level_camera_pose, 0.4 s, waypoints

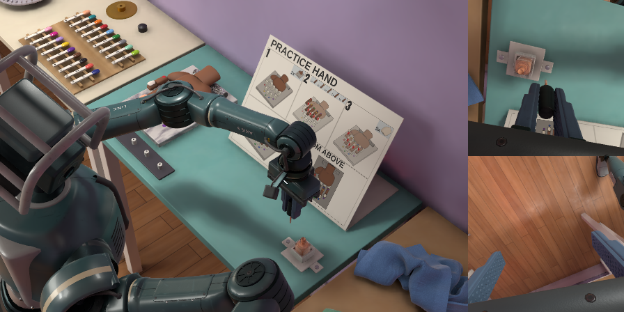R -110 1095 304, 0 100 0, -41 0 91, 110. L 91 1139 948, -2 100 1, -64 -2 77, 18. Base. Camera 2045, -2 72 70, 100 3 0
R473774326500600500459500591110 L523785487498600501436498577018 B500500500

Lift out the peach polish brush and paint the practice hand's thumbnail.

L530789479499600501436499577008
